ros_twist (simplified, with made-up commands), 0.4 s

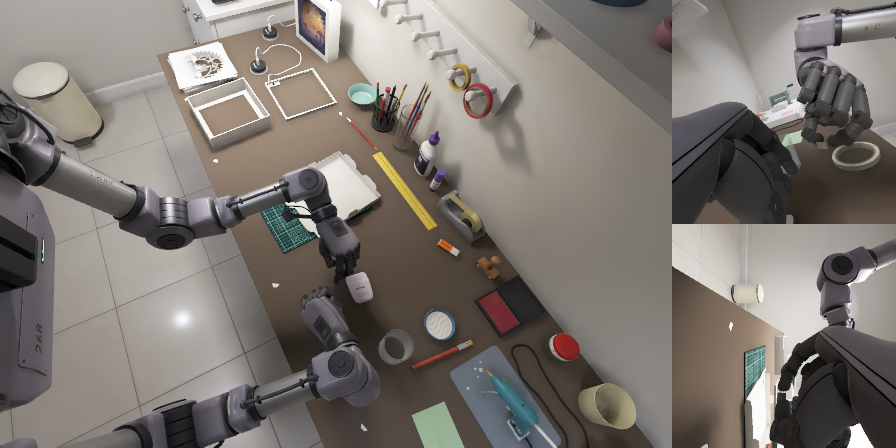R 471 -32 114, 45 66 -60, -71 67 20, 1, tips 15 34 108, 22 57 109, 5 44 70, -11 41 62, -27 38 56. L 509 9 111, -12 -56 -82, -35 79 -50, 0, tips 21 -44 80, 21 -54 125, 5 -44 111, -11 -40 66, -27 -37 60. Base. Camera 381 -245 914, 19 43 -88, 95 -32 5

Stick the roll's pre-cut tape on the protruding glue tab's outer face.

right_twist: {linear: {x: 0.000, y: 0.000, z: 0.000}, angular: {x: 0.00, y: 0.00, z: 0.00}}
right_gripper: {position: 0.000}
right_thumb: {thumb_x: 0.000, thumb_y: 0.000, thumb_z: 0.000}
right_index: {index_x: 0.000, index_y: 0.000, index_z: 0.000}
right_middle: {middle_x: 0.000, middle_y: 0.000, middle_z: 0.000}
right_ring: {ring_x: 0.000, ring_y: 0.000, ring_z: 0.000}
right_little: {little_x: 0.000, little_y: 0.000, little_z: 0.000}
left_twist: {linear: {x: 0.000, y: 0.000, z: 0.000}, angular: {x: 0.00, y: 0.00, z: 0.00}}
left_gripper: {position: 0.000}
left_thumb: {thumb_x: 0.000, thumb_y: 0.000, thumb_z: 0.000}
left_index: {index_x: 0.000, index_y: 0.000, index_z: 0.000}
left_middle: {middle_x: 0.000, middle_y: -0.007, middle_z: 0.014}
left_ring: {ring_x: 0.000, ring_y: 0.000, ring_z: 0.000}
left_little: {little_x: 0.000, little_y: 0.000, little_z: 0.000}
cmd_vel: {linear: {x: 0.112, y: -0.091}, angular: {z: 0.606}}
